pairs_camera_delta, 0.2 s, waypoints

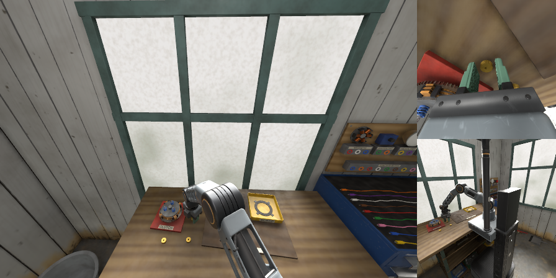R -86 438 779, 0 89 46, 75 30 -58, 34. Base. Camera 771, 0 -89 -46

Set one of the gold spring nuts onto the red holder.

position x=+0 y=+7 z=+4 rotation rx=+0.1 ry=+0.1 rz=+0.1 | base forward=+0 left=+0 turn_left=+0.0
